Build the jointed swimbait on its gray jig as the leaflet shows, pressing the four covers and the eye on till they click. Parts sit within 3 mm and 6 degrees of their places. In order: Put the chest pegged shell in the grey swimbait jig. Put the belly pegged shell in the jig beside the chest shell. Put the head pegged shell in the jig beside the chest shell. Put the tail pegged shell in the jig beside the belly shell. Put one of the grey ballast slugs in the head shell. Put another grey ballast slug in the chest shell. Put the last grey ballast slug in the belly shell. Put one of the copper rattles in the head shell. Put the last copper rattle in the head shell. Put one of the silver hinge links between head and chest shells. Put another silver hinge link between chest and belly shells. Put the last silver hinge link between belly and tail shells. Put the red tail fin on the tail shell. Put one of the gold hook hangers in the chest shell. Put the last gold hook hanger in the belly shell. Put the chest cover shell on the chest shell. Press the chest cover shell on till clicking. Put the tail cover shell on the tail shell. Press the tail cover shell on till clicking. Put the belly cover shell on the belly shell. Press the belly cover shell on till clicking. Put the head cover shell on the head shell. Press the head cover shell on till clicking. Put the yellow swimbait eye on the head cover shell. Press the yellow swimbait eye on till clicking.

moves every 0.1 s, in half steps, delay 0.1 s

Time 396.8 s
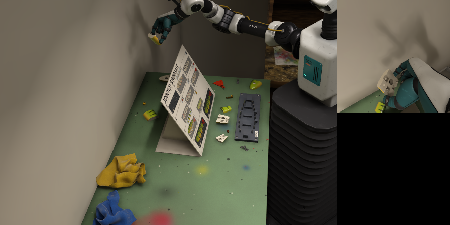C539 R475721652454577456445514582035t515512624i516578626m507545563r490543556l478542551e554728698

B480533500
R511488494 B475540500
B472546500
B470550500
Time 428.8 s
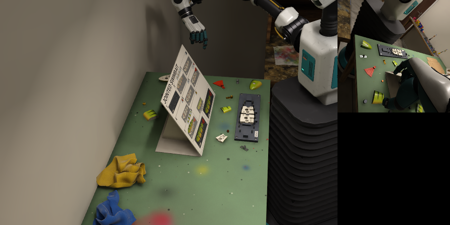C539 R519757698500600490564492423044t515507624i515587625m507544574r490540566l478539560e576698720

hold
hold
hold
hold
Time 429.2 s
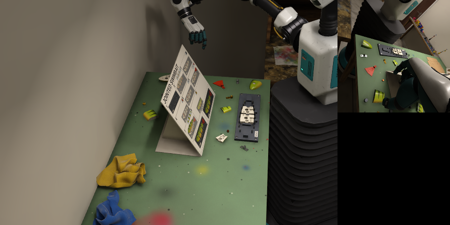C539 R518757699501600490564492423044t515507624i515587625m507544574r490540566l478539560e576698720

hold
R501506499e496510499
R501522499e494528500
R503540497501500499500e494548503
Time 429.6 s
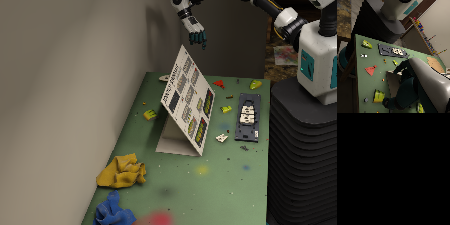C539 R518759699501600490564492423044t515507624i515587625m507544574r490540566l478539560e575700720

R503550497e496560504
R503550500e497562506
R503542500e499560507
R504534498e502560507
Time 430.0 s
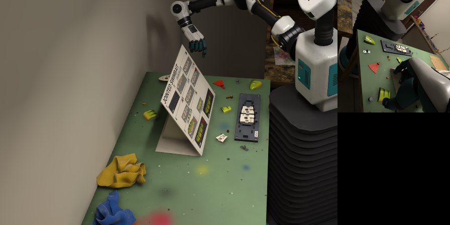C539 R518770699501600491564492423044t515507624i515587625m507544574r490540566l478539560e575713721

R506522497e503560508
R506506500499500501500e504542507
hold
hold
